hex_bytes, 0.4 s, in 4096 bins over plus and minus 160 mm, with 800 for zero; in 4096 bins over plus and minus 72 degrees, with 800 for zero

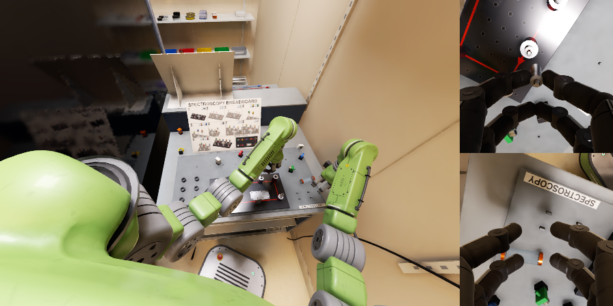R 420 650 307, 0 100 0, -89 0 -46, 28, tips 18 -22 147, 18 22 147, -18 22 146, -18 -22 146. L 180 627 397, -2 100 2, -58 -2 81, 7, tips 18 11 146, 18 -12 146, -18 -7 144, -18 5 144. Base. Camera 760, 0 79 61, 100 0 0

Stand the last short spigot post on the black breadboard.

8067F9803800800800C7E80080080080080080080080080080080080063461791E7F58017FFFFF800800800800800800800800800800800800800800800
